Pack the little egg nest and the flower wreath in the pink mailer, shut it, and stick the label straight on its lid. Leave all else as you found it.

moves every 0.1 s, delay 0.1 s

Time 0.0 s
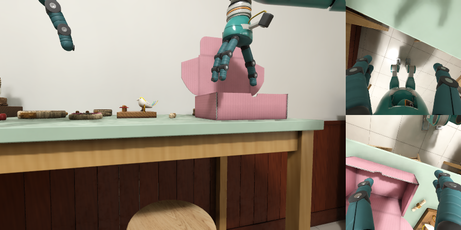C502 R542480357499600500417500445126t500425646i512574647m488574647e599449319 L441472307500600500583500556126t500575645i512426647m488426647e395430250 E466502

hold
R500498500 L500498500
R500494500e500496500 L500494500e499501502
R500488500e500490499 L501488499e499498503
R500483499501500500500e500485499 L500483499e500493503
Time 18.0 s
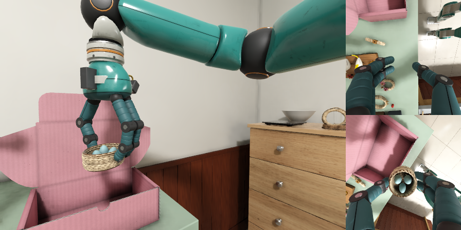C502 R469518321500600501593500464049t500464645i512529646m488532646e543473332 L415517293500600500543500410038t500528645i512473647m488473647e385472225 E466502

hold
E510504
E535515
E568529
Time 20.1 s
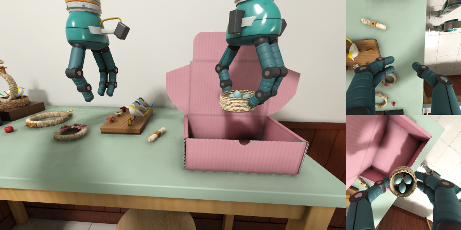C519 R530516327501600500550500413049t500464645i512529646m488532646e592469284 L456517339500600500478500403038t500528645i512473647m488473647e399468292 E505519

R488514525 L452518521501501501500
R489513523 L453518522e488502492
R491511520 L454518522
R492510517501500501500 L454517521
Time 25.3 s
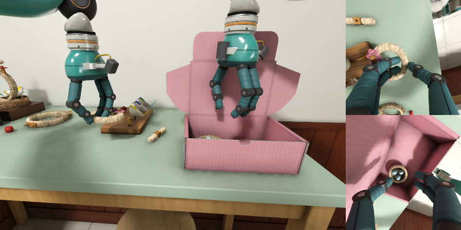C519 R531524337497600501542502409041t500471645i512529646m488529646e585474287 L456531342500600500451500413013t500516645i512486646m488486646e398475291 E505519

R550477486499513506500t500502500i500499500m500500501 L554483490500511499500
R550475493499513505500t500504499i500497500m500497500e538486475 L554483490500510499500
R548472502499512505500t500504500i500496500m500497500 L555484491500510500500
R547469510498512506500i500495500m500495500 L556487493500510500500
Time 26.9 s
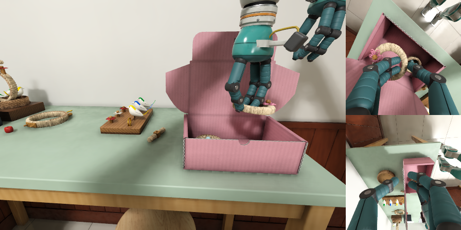C519 R576497355475597502492500400019t500482645i512517646m488517646e597460281 L538522334500600500414500449012t500516645i512486646m488487646e475468294 E505519

hold
hold
L502515500
L502531500
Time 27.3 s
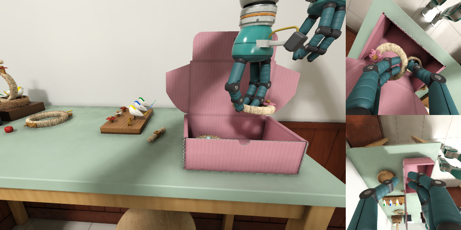C519 R576497355475597502492500400019t500482645i512517646m488517646e597460281 L538523334500600500414500449012t500516645i512487646m488487646e474468294 E505519

L502538500500499500500
L502537501
L501537500
L500536500
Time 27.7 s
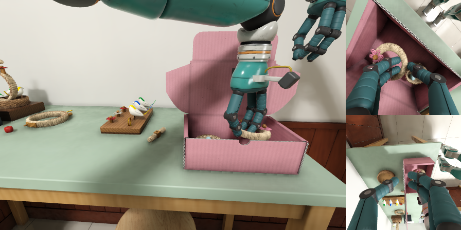C519 R576497355475597502492500400019t500482645i512517646m488517646e597460281 L539541334500600500414500448012t500516645i512487646m488487646e477479292 E505519

L500528500
L500519500t500495498m500504498
L500509500t500498500i500501500m500502500
L500504500t500501500i500499500m500499500
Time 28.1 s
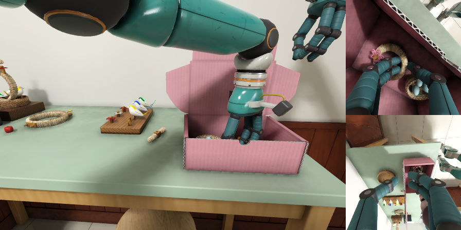C519 R576497355475597502492500400019t500482645i512517646m488517646e597460281 L539550334500600500414500448012t500516645i512487646m488487646e479483290 E505519

L500501500t500502500i500498500m500497500
Lt500503500i500496500m500496500
Lt500504500i500495500m500495500
Lt500506500i500493500m500493500
Lt500507500m500493500
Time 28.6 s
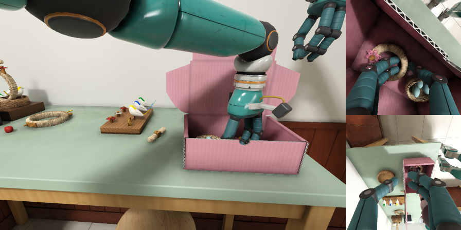C519 R576497355475597502492500400019t500482645i512517646m488517646e597460281 L539551334500600500414500448018t500519645i512483646m488484646e479484290 E505519

hold
Lt500502500m500498500
Lt500499500
L500496500
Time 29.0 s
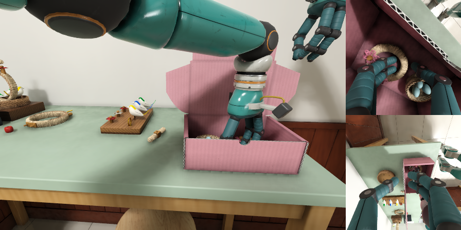C519 R576497355475597502492500400019t500482645i512517646m488517646e597460281 L539551334500600500414500448030t500525645i512478646m488477646e479484290 E505519

L500489500e498491503
L500479500
L500470500
L500464500
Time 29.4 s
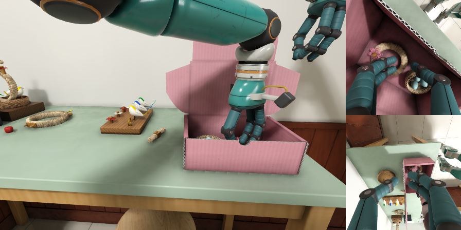C519 R576497355475597502492500400019t500482645i512517646m488517646e597460281 L539544334500600500414500448029t500524645i512478646m488477646e478480291 E505519

L500458500
L494461502500509499500t500496500i500504500m500504500
L484469505500522498500
L476474508500532497500i500504500m500504500
